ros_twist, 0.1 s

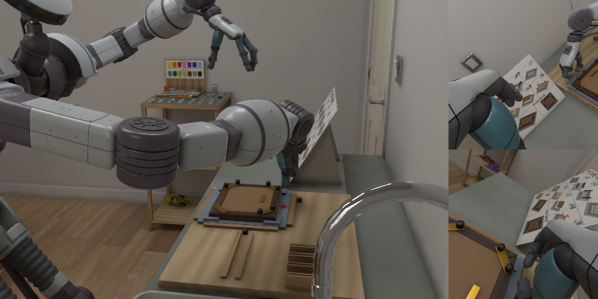R 770 175 70, -1 2 -100, 5 100 2, 9, tips 24 38 134, 26 79 136, 8 54 93. L 553 475 371, 0 1 -100, -97 25 0, 119, tips 21 14 152, 30 -130 154, 6 -130 154. Base. Camera 855 -1153 574, -19 94 -29, 98 19 -2

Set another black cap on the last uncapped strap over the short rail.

right_twist: {linear: {x: 0.101, y: 0.003, z: -0.083}, angular: {x: 0.04, y: 0.01, z: 0.10}}
right_gripper: {position: 0.009}
right_thumb: {thumb_x: 0.000, thumb_y: 0.000, thumb_z: 0.000}
right_index: {index_x: 0.000, index_y: 0.000, index_z: 0.000}
right_middle: {middle_x: 0.000, middle_y: 0.000, middle_z: 0.000}
left_twist: {linear: {x: 0.000, y: 0.000, z: 0.000}, angular: {x: 0.00, y: 0.00, z: 0.00}}
left_gripper: {position: 0.119}
left_thumb: {thumb_x: 0.000, thumb_y: 0.000, thumb_z: 0.000}
left_index: {index_x: 0.000, index_y: 0.000, index_z: 0.000}
left_middle: {middle_x: 0.000, middle_y: 0.000, middle_z: 0.000}
cmd_vel: {linear: {x: 0.000, y: 0.000}, angular: {z: 0.00}}
